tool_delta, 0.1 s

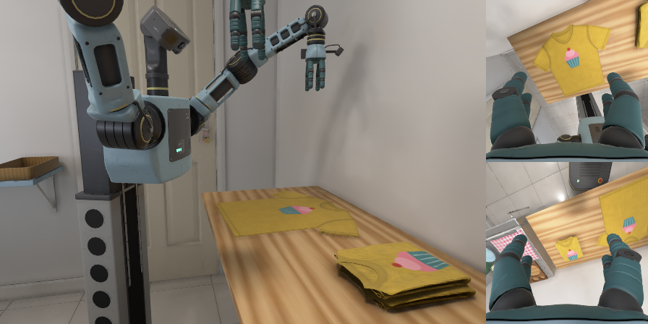R 14 -116 610, 4 100 1, 13 -2 99, 112, tips 19 -66 131, 19 66 131, -19 66 131, -19 -66 131. L 247 -80 1080, 0 100 0, -13 0 -99, 112, tips 19 66 131, 19 -66 131, -19 -66 131, -19 66 131. Base. Camera 1140, 0 17 99, 100 0 0

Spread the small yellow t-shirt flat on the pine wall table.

R514416519497495495500i500500500m500500500 L500501500500500500500
